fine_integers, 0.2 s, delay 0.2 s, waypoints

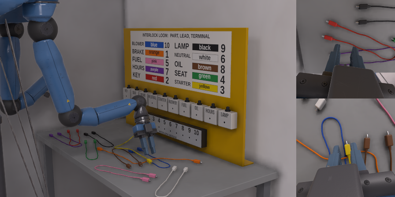R 477 -349 52, -5 -46 -88, -99 11 0, 24. L 375 290 135, 25 -4 -97, -17 -98 0, 24. Base. Camera -450 -1723 596, 55 82 -18, 83 -56 -2
47706,-34864,5233,18273,-20448,4501,2372,37497,28968,13508,30823,-2697,3973,2438,0,0,0

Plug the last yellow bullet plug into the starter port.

47653,-34586,4633,18322,-20421,4471,2372,37468,28901,13473,30821,-2696,3976,2438,72,5,1
